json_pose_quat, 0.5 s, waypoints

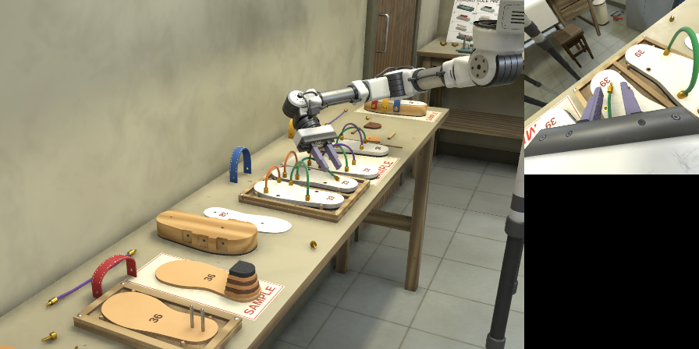R 600 208 67, -68 46 -57, 55 84 2, 32. Base. Camera 74 1677 659, 42 -83 -37, -89 -45 0
{"arm": {"position": [0.600, 0.208, 0.067], "rotation": [0.444, -0.249, -0.849, -0.142], "gripper": 0.032}, "base": [0.000, 0.000, 0.000]}

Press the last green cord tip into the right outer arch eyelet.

{"arm": {"position": [0.597, 0.207, 0.062], "rotation": [0.407, -0.299, -0.850, -0.149], "gripper": 0.025}}
